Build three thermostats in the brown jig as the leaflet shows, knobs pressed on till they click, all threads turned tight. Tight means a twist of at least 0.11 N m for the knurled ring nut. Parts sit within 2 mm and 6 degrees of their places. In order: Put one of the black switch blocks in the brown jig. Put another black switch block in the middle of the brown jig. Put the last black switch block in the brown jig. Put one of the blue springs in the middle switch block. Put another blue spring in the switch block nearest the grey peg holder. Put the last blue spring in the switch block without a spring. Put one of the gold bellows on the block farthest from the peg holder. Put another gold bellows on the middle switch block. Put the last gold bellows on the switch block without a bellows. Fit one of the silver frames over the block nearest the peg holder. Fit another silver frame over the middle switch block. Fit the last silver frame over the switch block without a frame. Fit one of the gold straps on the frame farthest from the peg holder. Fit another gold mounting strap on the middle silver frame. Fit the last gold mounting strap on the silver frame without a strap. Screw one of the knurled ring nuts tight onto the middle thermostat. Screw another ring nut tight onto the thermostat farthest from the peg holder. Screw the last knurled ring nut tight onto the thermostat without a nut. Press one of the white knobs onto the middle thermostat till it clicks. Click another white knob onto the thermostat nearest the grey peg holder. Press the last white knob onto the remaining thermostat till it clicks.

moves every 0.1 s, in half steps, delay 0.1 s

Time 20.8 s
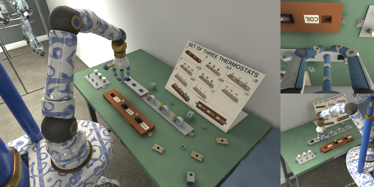C540 R472654467500600499485501599020t500482646i516509646m485509646e442557405

R516502601
R512508574
R509512548503502500500
R504510522
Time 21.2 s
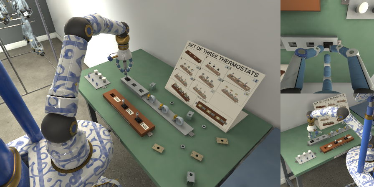C540 R475655486500600499486501599020t500482646i516509646m485509646e445569416

hold
hold
R501498498
hold
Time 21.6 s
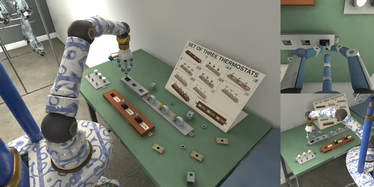C540 R475656488500600500487500599020t500482646i516509646m485509646e445570417

hold
R503510500
R503520500t500502500i498499500m502499500
R502526501t500502499i497498499m503498499
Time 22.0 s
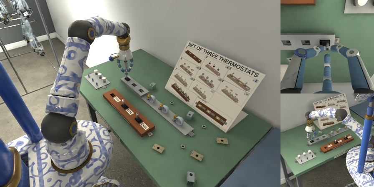C540 R475658488500600500487500599020t500482646i516509646m485509646e445570417

R500526500t500505498i493496497m507496497e494512510
R500522500t500500501i500499500m501500500e495510509
R500516500t500502500i498499499m503498499
Rt500499501i502501502m497502502
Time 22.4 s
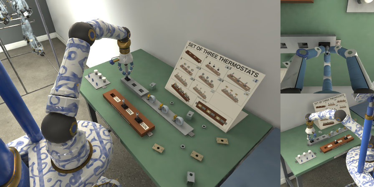C540 R475663488500600500487500599012t500484646i512507645m489506645e445572419

hold
Rt500501500i500500501m500500501
Rt500504500i496498500m504498500
Ri496498500
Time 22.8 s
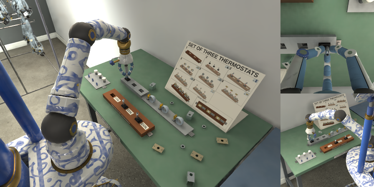C540 R475663488500600500487500599012t500486646i512507646m488507647e445572419

Rt500504500i496498500m503498500
Rt500502499i497499498m503498498
Rt500504498i494496496m507496496
Rt500505497i493495495m508495495
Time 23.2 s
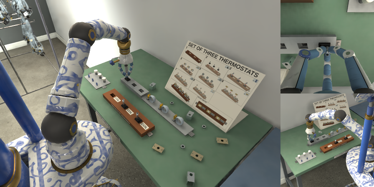C540 R475663488500600500487500599006t500488646i510506646m491505646e445572419

Rm507496496
Ri494497496
Ri494497497
hold
R500496500
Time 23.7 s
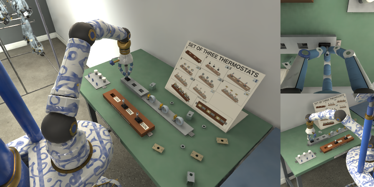C540 R475663488500600500487500599006t500489646i510505646m491505646e445572419

R500482500
R498468496
R490462481500498500500
R480466462
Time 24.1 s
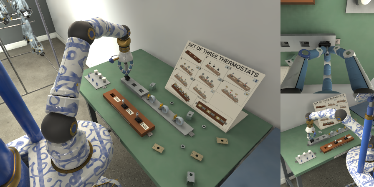C540 R475658487500600501486499599006t500489646i510506646m491505646e444569416

R464476437
R455488418
R453496411
R452498408
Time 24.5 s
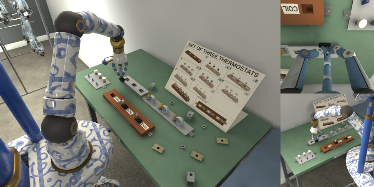C540 R466655470500600501486499599006t500489646i510506646m491505646e438556403

R453500411497498500500
R456502417
R466508439
R479512463
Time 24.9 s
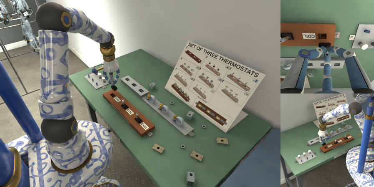C540 R457656453500600501485499599006t500489646i510506646m491505646e434548390

R490510484
R498502496
hold
hold
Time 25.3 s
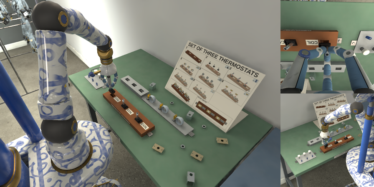C540 R456657451500600500485500599006t500489646i510506646m491505646e434547389

hold
R503504500496500502500
R503510500493500505500
R502514501i494495497m506497497
